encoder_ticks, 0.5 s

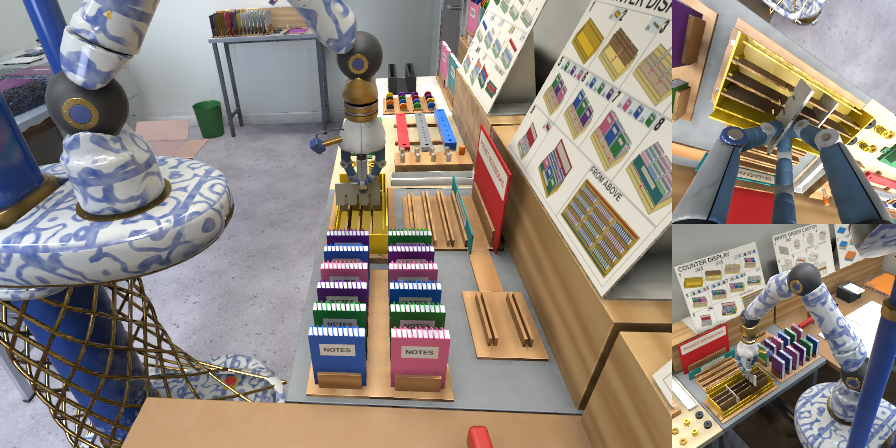R joints -18 32 -8 111 18 37 -92, 483 117 111, 0 12 -99, 2 99 12, 0, tips 0 -10 146, 5 3 146, -5 3 146. Torso joints 575. Base. Camera 498 -624 507, -9 83 -55, 100 6 -6
1846,2412,1962,3312,2256,2473,1002,0,0,-10,146,5,3,146,-5,3,146,575,0,0,2048

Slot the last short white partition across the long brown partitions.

1823,2426,1946,3311,2235,2458,1028,28,0,14,130,-22,-12,120,23,-14,120,575,0,0,2048
